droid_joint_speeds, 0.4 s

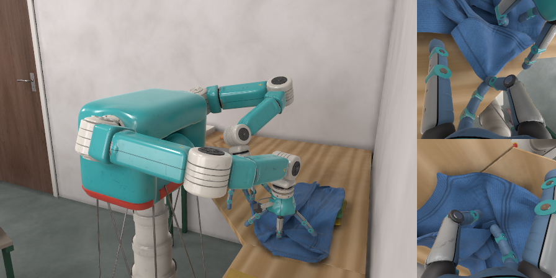R joints 86 24 -83 81 89 -76 -26, 465 -13 23, -1 5 -100, -18 98 6, 23, tips 0 -18 123, 96 0 108, 0 18 123, -96 0 109. L joints 99 39 -96 131 -116 67 72, 351 58 68, 31 -16 -94, 62 -71 32, 0, tips 0 7 121, 83 0 119, 0 -3 118, -75 0 122. Torso joints 371. Base. Camera 661 -901 564, -42 87 -28, 90 43 0

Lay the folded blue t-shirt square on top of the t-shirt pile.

[0.10, 0.09, -0.04, 0.17, 0.07, -0.02, 0.07, 0.82, 0.000, 0.000, 0.000, 0.000, 0.000, 0.000, 0.000, 0.000, 0.000, 0.000, 0.000, 0.000, 0.01, 0.01, 0.01, 0.01, 0.02, 0.00, 0.00, 1.00, 0.000, 0.000, 0.000, 0.000, 0.000, 0.000, 0.000, 0.000, 0.000, 0.000, 0.000, 0.000, -0.006, 0.000, 0.000, 0.000]
